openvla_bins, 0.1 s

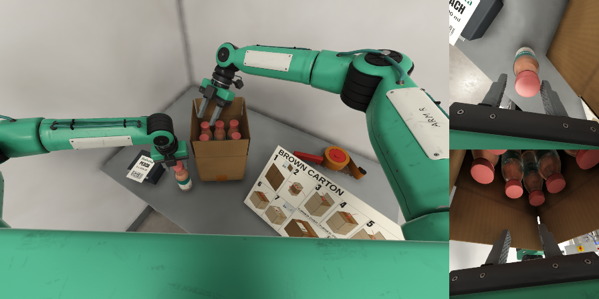R -64 -110 669, -40 82 42, 75 55 -36, 46. L -175 62 697, 1 56 83, 98 -15 9, 55. Base. Head 2 55. Camera 793, 0 -56 -83

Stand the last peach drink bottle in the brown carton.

128 128 128 128 128 128 106 128 128 128 128 128 128 34 128 128 128 128 128
